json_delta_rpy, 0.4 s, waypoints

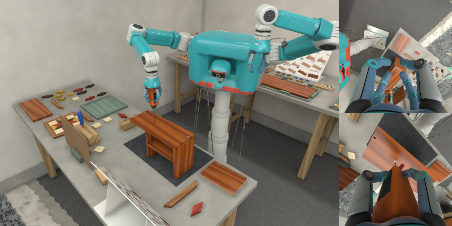R 476 -226 370, -1 -1 -100, 37 93 -1, 35, tips 0 -25 122, 27 0 122, 0 23 122, -22 0 122. L 382 242 587, 1 0 -100, 44 90 0, 29, tips 0 21 123, 22 0 123, 0 -21 123, -22 0 123. Base. Camera 1391 413 967, -73 -43 -52, -50 87 -2

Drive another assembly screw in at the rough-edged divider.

{"right": {"position": {"x": -0.3, "y": -1.9, "z": -11.2}, "rotation": {"roll": 0.0, "pitch": 0.4, "yaw": -1.8}, "grip": 0.16, "thumb": {"thumb_x": -1.0, "thumb_y": 33.0, "thumb_z": -22.1}, "index": {"index_x": -45.0, "index_y": 0.0, "index_z": -36.0}, "middle": {"middle_x": 0.0, "middle_y": -44.0, "middle_z": -39.1}, "ring": {"ring_x": 43.0, "ring_y": 0.0, "ring_z": -38.0}}, "left": {"position": {"x": 0.5, "y": -0.3, "z": -0.2}, "thumb": {"thumb_x": 0.0, "thumb_y": -0.3, "thumb_z": 0.1}, "index": {"index_x": 0.2, "index_y": 0.0, "index_z": 0.0}, "middle": {"middle_x": 0.0, "middle_y": -0.1, "middle_z": 0.0}, "ring": {"ring_x": -0.2, "ring_y": 0.0, "ring_z": 0.0}}, "base": {"forward": 0.1, "left": 0.0, "turn_left": 0.0}}
